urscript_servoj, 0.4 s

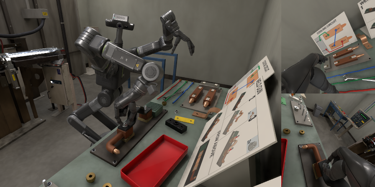R joints -9 129 -6 83 113 -103 148, 334 -600 79, -1 0 -100, -92 -39 1, 3, tips 15 34 124, 16 61 125, 7 44 70, -10 40 62, -21 40 56. L joints 119 3 -60 79 66 -114 66, 502 -45 267, 0 0 -100, -100 0 0, 96, tips 15 12 123, 21 -106 124, 4 -106 125, -13 -107 122, -28 -104 102. Torso joints 182. Base. Camera 538 -1095 437, -25 88 -40, 96 28 1
servoj([-0.1608, 2.2494, -0.1074, 1.4521, 1.9670, -1.8015, 2.5882]) # right
rq_move(246) # right
set_thumb([0.015, 0.034, 0.124]) # right
set_index([0.016, 0.061, 0.125]) # right
set_middle([0.007, 0.044, 0.070]) # right
set_ring([-0.010, 0.040, 0.062]) # right
set_little([-0.021, 0.040, 0.056]) # right
servoj([2.0790, 0.0508, -1.0419, 1.3830, 1.1443, -1.9881, 1.1596]) # left
rq_move(0) # left
set_thumb([0.015, 0.012, 0.123]) # left
set_index([0.021, -0.106, 0.124]) # left
set_middle([0.004, -0.106, 0.125]) # left
set_ring([-0.013, -0.107, 0.122]) # left
set_little([-0.028, -0.104, 0.102]) # left
set_torso([0.182])
set_base([0.000, 0.000, 0.0000])

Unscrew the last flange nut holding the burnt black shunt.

servoj([0.1296, 2.2148, -0.2392, 1.7584, 1.6494, -1.5977, 2.1938]) # right
rq_move(255) # right
set_thumb([0.016, 0.044, 0.121]) # right
set_index([0.017, 0.049, 0.121]) # right
set_middle([0.007, 0.044, 0.066]) # right
set_ring([-0.010, 0.040, 0.059]) # right
set_little([-0.021, 0.040, 0.053]) # right
servoj([2.0787, 0.0505, -1.0420, 1.3840, 1.1444, -1.9885, 1.1608]) # left
set_base([0.000, 0.000, -0.0003])
